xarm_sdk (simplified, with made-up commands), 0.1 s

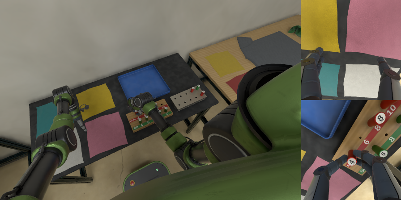R 504 -119 87, 3 -2 -100, -78 -62 -1, 12, tips 0 -15 145, 12 13 146, -12 14 145. L 600 221 85, 0 0 -100, -100 0 0, 126, tips 0 75 145, 12 -74 147, -12 -74 147. Base. Camera 95 -29 945, 45 -22 -86, -43 -90 0
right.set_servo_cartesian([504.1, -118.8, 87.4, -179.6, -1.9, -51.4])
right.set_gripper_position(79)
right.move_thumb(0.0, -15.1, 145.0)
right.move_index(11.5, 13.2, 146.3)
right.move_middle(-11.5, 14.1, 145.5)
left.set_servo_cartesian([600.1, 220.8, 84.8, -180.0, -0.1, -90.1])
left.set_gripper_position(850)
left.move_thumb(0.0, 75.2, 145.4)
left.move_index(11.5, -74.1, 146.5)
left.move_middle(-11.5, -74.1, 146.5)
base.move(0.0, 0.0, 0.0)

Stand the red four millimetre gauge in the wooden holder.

right.set_servo_cartesian([504.6, -119.7, 86.2, -179.6, -1.9, -51.4])
right.set_gripper_position(0)
right.move_thumb(0.0, -1.6, 139.8)
right.move_index(11.5, 0.7, 141.3)
right.move_middle(-11.5, 3.6, 141.8)
left.set_servo_cartesian([600.1, 220.8, 84.9, -180.0, 0.0, -90.1])
